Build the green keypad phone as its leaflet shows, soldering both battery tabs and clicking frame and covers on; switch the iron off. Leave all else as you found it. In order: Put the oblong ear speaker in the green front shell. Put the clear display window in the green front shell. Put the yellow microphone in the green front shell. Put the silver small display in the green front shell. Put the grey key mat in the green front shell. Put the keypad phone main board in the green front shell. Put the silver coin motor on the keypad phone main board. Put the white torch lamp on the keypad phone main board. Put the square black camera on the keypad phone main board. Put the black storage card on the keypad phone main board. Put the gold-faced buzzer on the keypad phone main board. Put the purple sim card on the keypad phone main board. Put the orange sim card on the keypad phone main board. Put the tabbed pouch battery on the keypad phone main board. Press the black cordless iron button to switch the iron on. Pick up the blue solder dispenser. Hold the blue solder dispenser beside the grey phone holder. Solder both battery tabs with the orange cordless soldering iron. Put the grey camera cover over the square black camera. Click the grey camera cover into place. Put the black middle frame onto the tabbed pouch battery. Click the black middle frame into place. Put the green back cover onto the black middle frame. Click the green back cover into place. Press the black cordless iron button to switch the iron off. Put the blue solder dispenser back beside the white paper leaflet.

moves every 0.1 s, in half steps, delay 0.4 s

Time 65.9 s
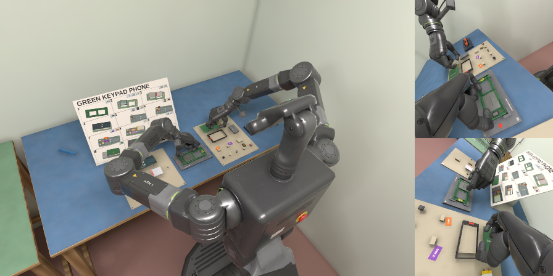C547 R539740495500600501402500480012t517528606i518567608m506544574r490540566l478539560e614642475 L505744454509598485416500446029t516483607i516423607m506456574r490460566l479461560e453683379

L448496459500436500500m500500501r500500501l500500501
L443498456500430500500l500500501
L442500453500426500500m500500501e464468415
L442502453500426500500
L444500454500426500500
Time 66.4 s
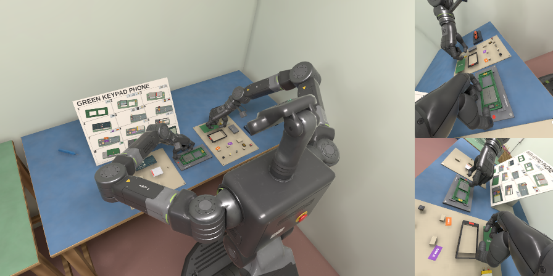C547 R539740495500600501402500480012t517528606i518567608m506544574r490540566l478539560e614642475 L501744451512599487427500431025t516481606i516425607m506456573r490459565l479461559e449682372

L443500456498424499500
L441500455498424499500
L443502456500426500500
L446504458502430501500
L455510466500438500500
